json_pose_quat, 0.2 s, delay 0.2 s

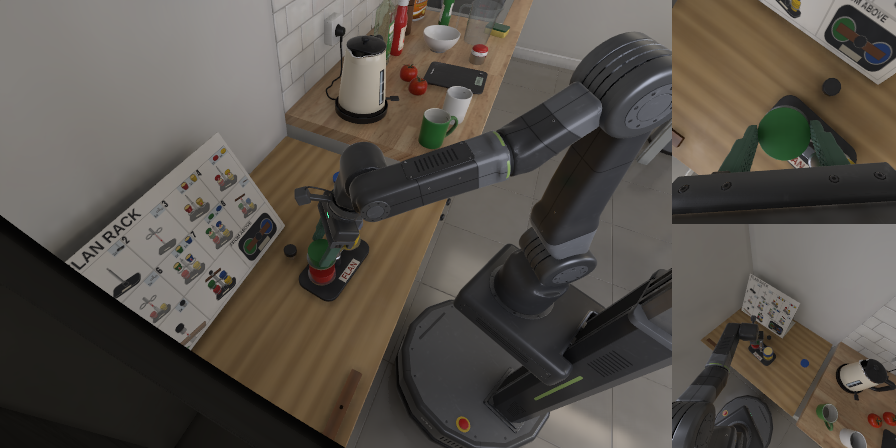R 401 407 144, 16 31 -94, 88 -47 0, 58. Camera 76 671 757, 45 -42 -78, -67 -74 2
{"arm": {"position": [0.401, 0.407, 0.144], "rotation": [0.091, -0.843, -0.507, -0.151], "gripper": 0.058}}

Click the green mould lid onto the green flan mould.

{"arm": {"rotation": [0.091, -0.844, -0.507, -0.148], "gripper": 0.072}}
